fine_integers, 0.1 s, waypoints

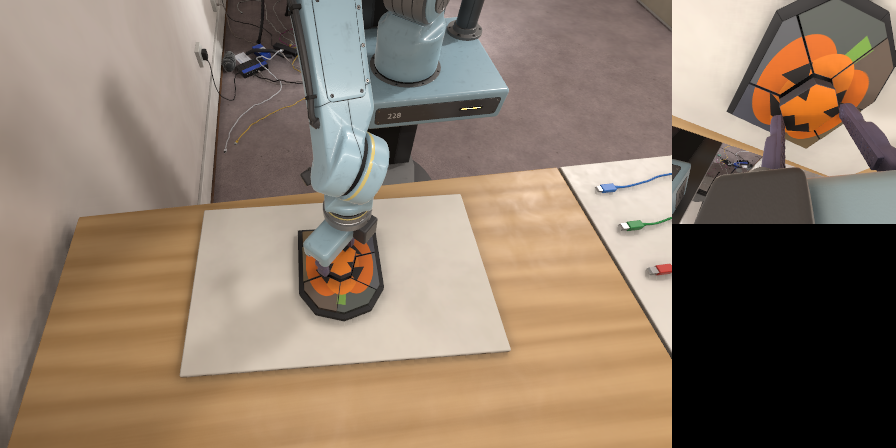R 522 -209 59, -1 1 -100, 70 -71 -2, 55. Base. Camera 810 -260 575, -53 6 -84, 13 99 -1
52173,-20861,5881,-28943,-11848,106,5540,0,0,0

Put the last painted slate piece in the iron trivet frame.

52138,-20857,4750,-29031,-11689,77,4582,0,-41,-1
